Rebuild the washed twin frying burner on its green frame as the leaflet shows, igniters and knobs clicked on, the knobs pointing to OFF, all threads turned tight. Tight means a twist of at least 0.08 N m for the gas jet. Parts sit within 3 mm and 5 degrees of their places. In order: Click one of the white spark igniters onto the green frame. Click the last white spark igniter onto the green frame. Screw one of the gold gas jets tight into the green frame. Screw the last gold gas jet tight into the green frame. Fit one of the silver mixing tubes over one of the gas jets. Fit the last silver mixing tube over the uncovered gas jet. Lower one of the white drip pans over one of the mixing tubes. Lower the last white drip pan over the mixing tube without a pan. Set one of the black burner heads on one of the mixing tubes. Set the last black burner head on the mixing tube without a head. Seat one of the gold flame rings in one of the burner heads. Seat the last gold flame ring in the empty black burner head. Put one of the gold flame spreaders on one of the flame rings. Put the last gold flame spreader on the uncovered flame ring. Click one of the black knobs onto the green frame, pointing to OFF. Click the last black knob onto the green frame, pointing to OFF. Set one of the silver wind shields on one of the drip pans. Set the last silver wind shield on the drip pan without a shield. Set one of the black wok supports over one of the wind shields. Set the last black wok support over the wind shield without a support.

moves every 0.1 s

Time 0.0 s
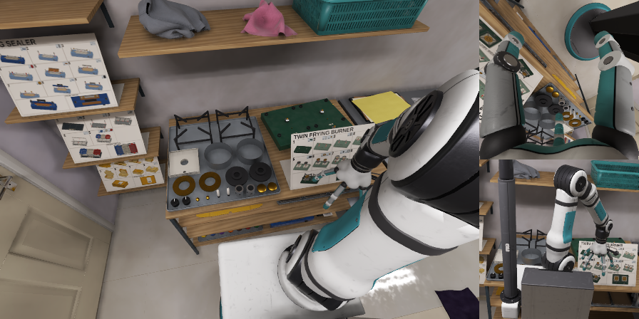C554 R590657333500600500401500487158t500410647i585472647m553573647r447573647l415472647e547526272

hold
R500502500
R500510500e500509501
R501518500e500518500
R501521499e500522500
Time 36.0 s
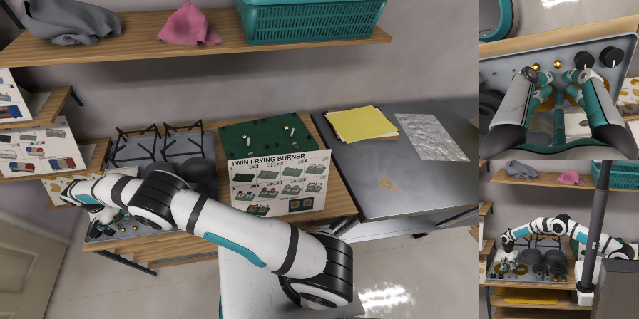C554 R376703323500600500443500582027t500478646i520493647m513517647r488517647l480494647e463593294

R501503496500501500500t500501500i499500499r500499500l501500500
R502511491500503500500t500503499i494502498m497496498r503495498l505501498
R503517488500503500500t500501500i499500500m499499500r501499500l502500500
R502519490500503500500t500501500i498501499m498498499r502498499l503501499
R502518493t500505498i494502497m496494497r504495497l507502497
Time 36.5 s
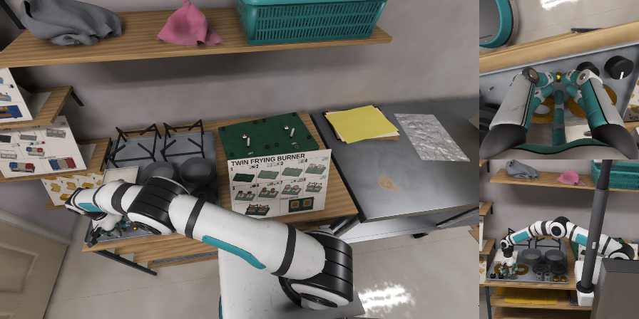C554 R377712318501600500447501585023t500480646i517494646m511516646r489515646l483494646e461596292

R502514496t500499500i499500500m500500501r500500501l500501500
R501509499t500502499i496501498m498497498r502497498l504501498
R502506500t500498502i503499502m502502502r498502502l497499502
R502503499t500502501i499500502m499499501r501499501l501500502
Rt500503501i503499502m499499502r501499502l497499502
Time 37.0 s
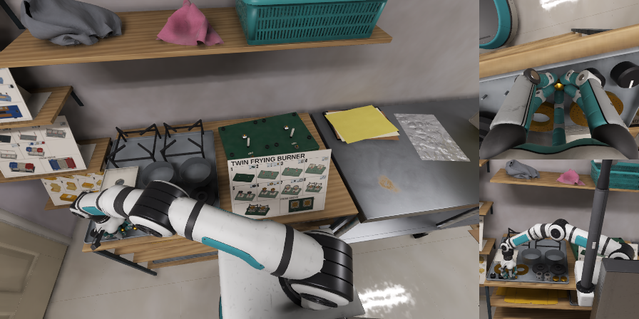C554 R377716318500600500447500585019t500482646i516495647m510514646r490513646l484495647e461600292

Rt500505500m498497501r502497501
R501499500t500505500m497496500r503496500
Rt500505500m497495500r503495500
Rt500503498i496501498m497497497r503497497l504501498
Rt500507495i490503495m494492494r506492494l510503495
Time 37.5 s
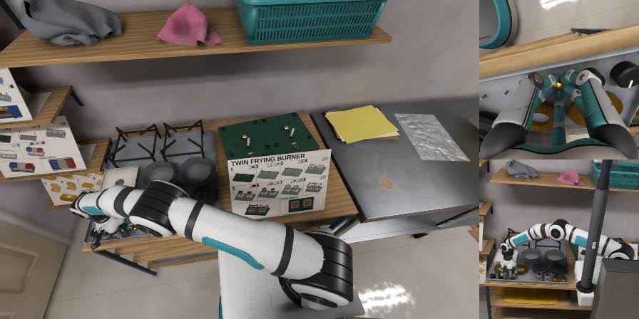C554 R377716318500600500447500585013t500485647i516495646m508511647r492511647l484495646e461600292

R502496499t500511493i485505492m491488490r509488490l515505492
R502488499t500511493m491488491r509488491
R503480501500499501500
R505474503500498500500l512503494
R512475509500494500500
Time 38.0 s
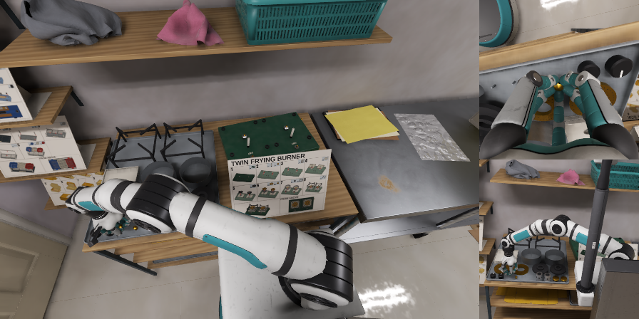C554 R378707319500600500445500583011t500485646i514496645m508510646r492510646l486496645e462594292

R521481518500489500500
R528486525500485500500
R532489529500483500500
R533491529500482500500
R533491529500482499500
